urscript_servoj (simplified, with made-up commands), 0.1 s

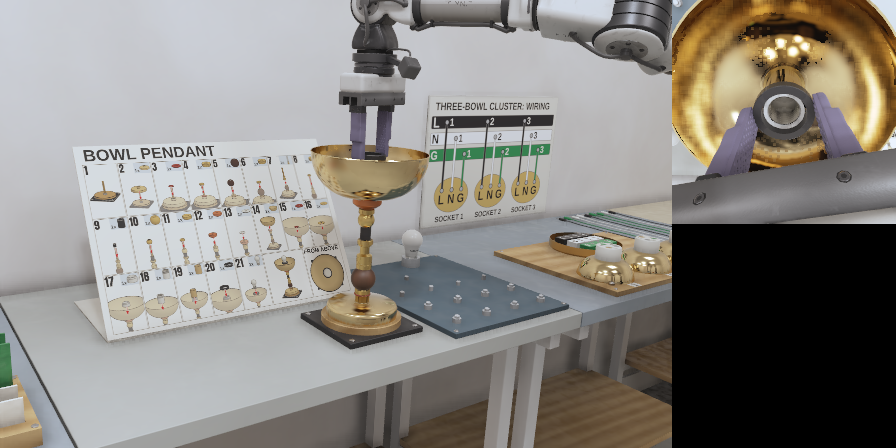R joints -86 113 104 61 63 90 -166, 603 524 288, -1 -1 -100, -24 97 0, 50. Torso joints 650. Base. Camera -248 1183 425, 80 -56 -23, -57 -82 4
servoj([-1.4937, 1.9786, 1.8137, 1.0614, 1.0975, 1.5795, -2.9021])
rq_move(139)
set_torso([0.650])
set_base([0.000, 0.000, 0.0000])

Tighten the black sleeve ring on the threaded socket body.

servoj([-1.4977, 1.9556, 1.7728, 1.0586, 1.1318, 1.6022, -2.5012])
rq_move(161)
